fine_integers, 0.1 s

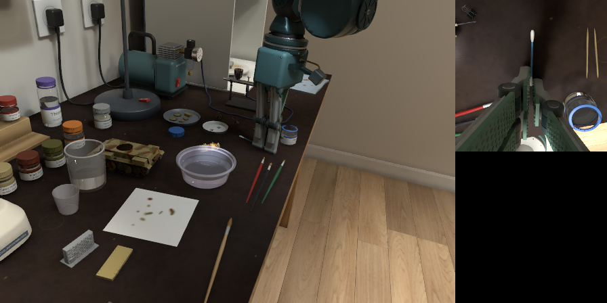R 297 -727 22, 5 2 -100, -88 -46 -6, 3. Camera 717 -120 389, -41 -77 -48, -90 42 8
29744,-72734,2179,-26485,16008,-471,319

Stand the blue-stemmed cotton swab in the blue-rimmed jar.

29737,-72739,2754,-26424,15975,-509,0
